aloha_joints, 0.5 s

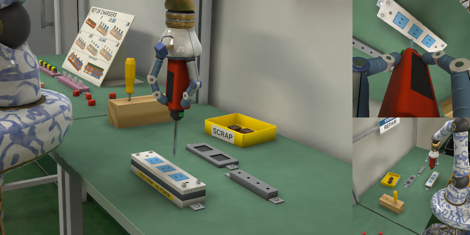R joints 65 16 -2 118 1 47 -139, 209 -349 193, 0 2 -100, 32 95 1, 39, tips 0 -26 144, 22 15 145, -29 8 145. Torso joints 589. Base. Camera -674 -937 467, 80 53 -28, 56 -83 3
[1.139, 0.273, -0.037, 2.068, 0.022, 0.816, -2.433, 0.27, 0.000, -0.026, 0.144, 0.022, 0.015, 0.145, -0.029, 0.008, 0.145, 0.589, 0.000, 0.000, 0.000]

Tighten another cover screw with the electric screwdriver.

[1.265, 0.442, -0.068, 1.814, 0.035, 0.894, -2.497, 0.17, 0.000, -0.001, 0.131, -0.011, -0.005, 0.121, 0.011, -0.007, 0.120, 0.589, 0.000, 0.000, 0.000]
